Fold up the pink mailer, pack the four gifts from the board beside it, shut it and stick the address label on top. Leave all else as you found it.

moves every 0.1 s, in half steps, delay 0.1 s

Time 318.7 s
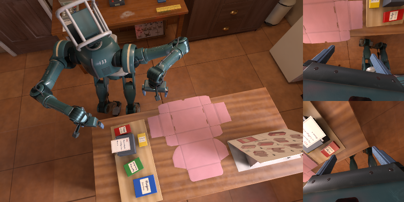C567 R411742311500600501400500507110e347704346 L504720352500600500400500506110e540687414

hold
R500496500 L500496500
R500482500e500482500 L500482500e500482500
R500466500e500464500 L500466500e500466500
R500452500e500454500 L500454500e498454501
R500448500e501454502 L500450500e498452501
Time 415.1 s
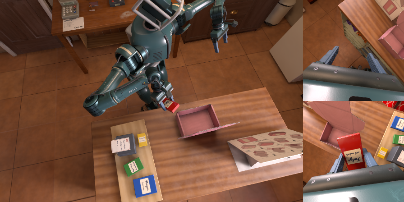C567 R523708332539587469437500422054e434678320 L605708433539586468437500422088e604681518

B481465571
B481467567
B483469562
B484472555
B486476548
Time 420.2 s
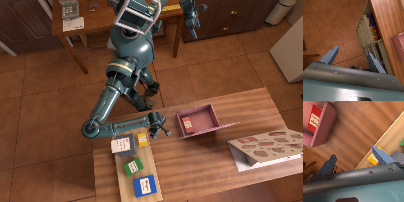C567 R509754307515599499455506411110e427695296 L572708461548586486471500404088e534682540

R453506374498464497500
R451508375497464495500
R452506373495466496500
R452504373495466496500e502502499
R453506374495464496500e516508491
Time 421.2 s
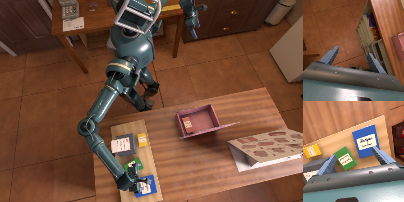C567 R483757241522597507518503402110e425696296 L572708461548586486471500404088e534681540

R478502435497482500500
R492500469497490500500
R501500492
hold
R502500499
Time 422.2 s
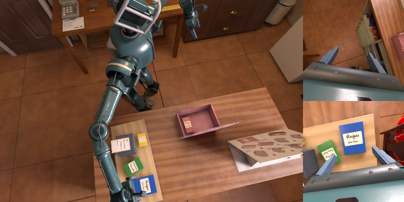C567 R480761228523597508530500404110e438693292 L572708461548586486471500404088e534681540

R537558508500508500500
R532560507500506500500
R526560506500504500500
R518552505
R512538504
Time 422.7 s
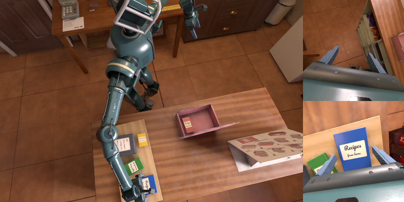C567 R489777230523597506524501403110e447695290 L572708461548586486471500404088e534681540

R506520501
R500506500500500500484e498508501
R500506500500500500500
hold
hold
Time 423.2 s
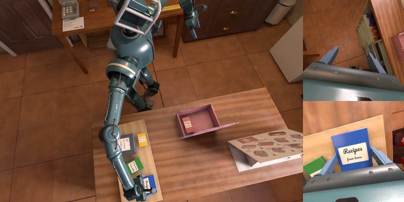C567 R490780230524597506524500403099e450697290 L572708461548586486471500404088e534682540

R498498501
R492458499500500500492
R485408496
R478382496
R477390495
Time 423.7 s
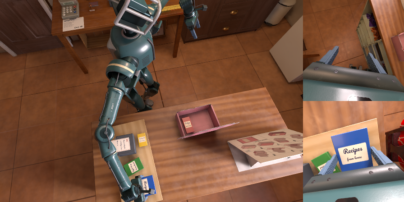C567 R488768229524597506524500403099e444695290 L572708461548586486471500404088e534682540

R484432494
R493476497
hold
hold
hold
R513498540498508501500
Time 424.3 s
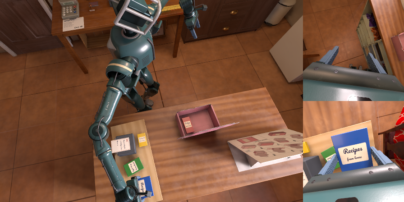C567 R485756229524597506524500403099e438694292 L572708461548586486471500404088e534682540

R525498578498516501500
R532494600499520498500
R535494608502522499500
R535496612502522499500
R535496612502522499500
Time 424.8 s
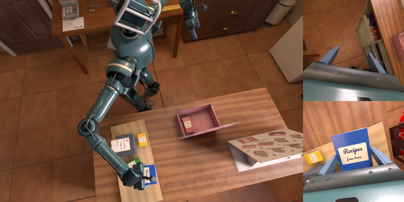C567 R491756248524597502510499401099e423696297 L572708461548586486471500404088e534682540

R535496612502522499500
R535498615502522499500
R536498614502522499500e489504508
R535496612502522499500
R535496612502522499500
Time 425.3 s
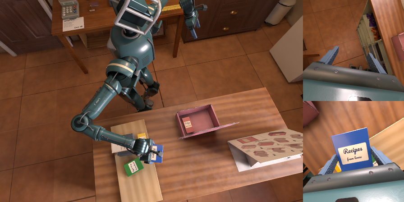C567 R500755278524597497489499401099e416696302 L572708461548586486471500404088e534682540

R535498612503522500500
R539496610503522500500
R546496603502524499500
R558498586502528499500
R576498569502534499500
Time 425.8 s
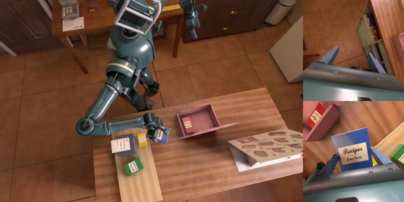C567 R511754308523597492469500405099e425694296 L572708461548586486471500404088e534681540

R593498552502540499500
R605500538502542499500e653486477 Le500500500
R611500532502542499500
R613498528500542500500
R611498529502544499500
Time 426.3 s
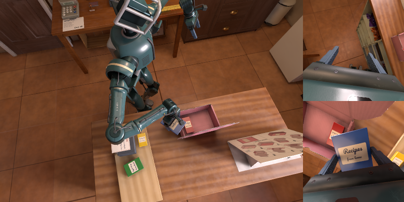C567 R536754321519597485437500422099e463691289 L572708461548586486471500404088e534681540

R611498529500544497500e627492535
R612498531499542498500e624492547
R614498530499542498500e615496556
R606506525502542499500
R595516521502542499500
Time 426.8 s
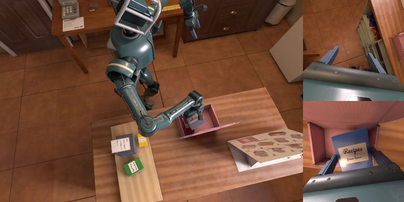C567 R566754329511597478412499453099e498690300 L572708461548587486471500404088e534682540

R574540511500532497500
R552566500499514498500
R527592490
R510608490e513550518
R501596492e506542513
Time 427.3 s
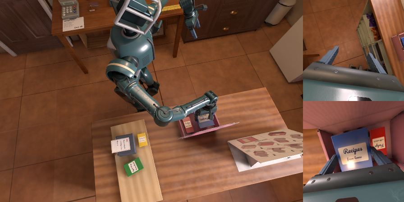C567 R584768332506597477403500474099e514698313 L572708461548586486471500404088e534682540

R498566494e503528508
R498534497
hold
hold
R499504498500500500514
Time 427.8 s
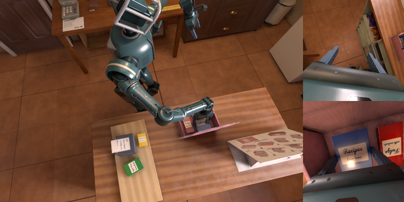C567 R584782331506597477403500474099e515704316 L572708461548586486471500404088e534682540

R499504498500500500510
hold
hold
R499502498
R497468500
R498414501
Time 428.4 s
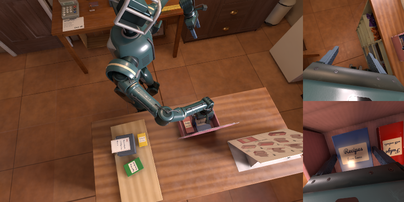C567 R584782331506597476403499474109e515703315 L572708461548586486471500404088e534682540

R492380506
R479384508500500500490e480440475
R454412501500488500500
R424446490500468500500
R396476478501454502500
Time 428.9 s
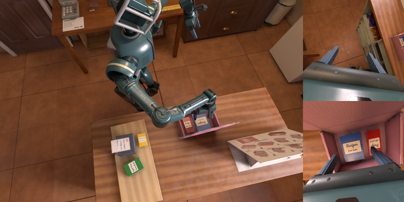C567 R579757332508597477404500470099e510692309 L572708461548586486471500404088e534681540

R380492469501450502500
R374500467498450501500
R372502468498450501500
R372502468500450503500
R371502466500448503500
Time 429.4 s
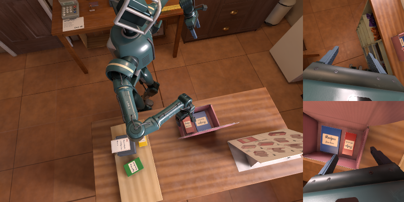C567 R545754324518597483430500429099e469691290 L572708461548587486471500404088e534681540

R371502464501448502500
R373504462501450502500
R382504451500452503500e325516548
R392504434498454501500
R405506418498458501500
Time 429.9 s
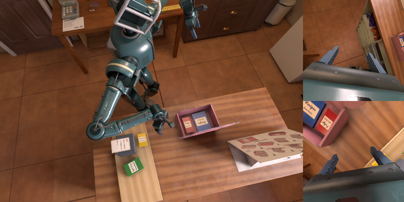C567 R515754314523597492465500406099e431694294 L572708461548586486471500404088e534682540

R410508404500460503500e403506564
R416506398500460503500e430508554
R419506396498458501500e450508543
R417508397498458501500e468506530
R417508397498460501500e483504517
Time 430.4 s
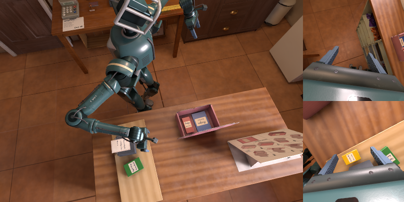C567 R489756286524597502507500400099e404697311 L572708461548586486471500404088e534682540

R417506397498460501500e495506506
R416506395498458501500e509502491
R417508397498458501500e519502482
R417508397498460501500e531502471
R440504425498470501500
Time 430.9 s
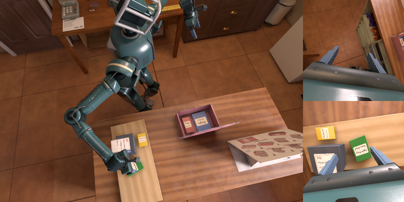C567 R468757261523597510539501408099e405698310 L572708461548587486471500404088e534682540

R471502466
R495500493498496501500
hold
hold
hold
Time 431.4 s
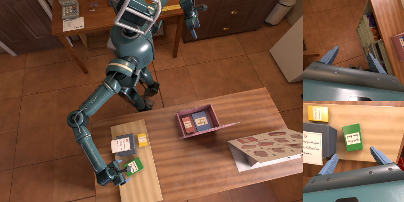C567 R460758251521597513551500414099e409698307 L572708461548586486471500404088e534682540

R503504500
R516524508
R530546515500504500500
R536556516500506500500
R534558517
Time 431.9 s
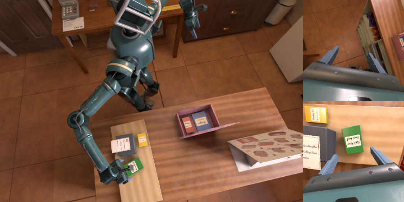C567 R464763253521597513550500414099e409698306 L572708461548586486471500404088e534682540

R529560516500502500500
R525560514
R517552510500502500500e515510490
R511538505500502500469
R503520500
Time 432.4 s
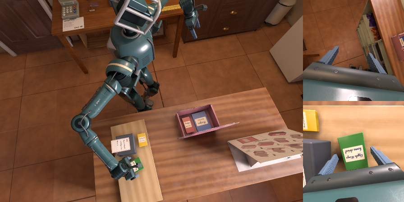C567 R471778257521597512548501412099e413699303 L572708461548587486471500404088e534682540

hold
R500506500
hold
hold
R498498501
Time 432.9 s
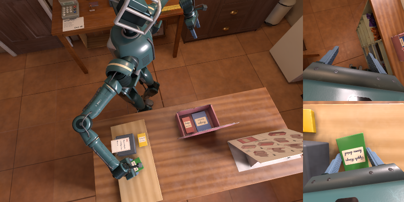C567 R471780257521597512548501412074e414699303 L572708461548586486471500404088e534682540

R493458497500500500493
R487408492499500498504
R479384491
R478390489
R485432493e493496505
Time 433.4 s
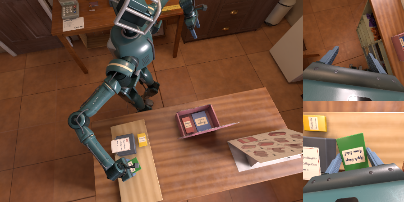C567 R468762255522597511548500412073e410698306 L572708461548586486471500404088e534682540

R495476496e500502500
Re502504499
hold
hold
hold
R532498541500516500500
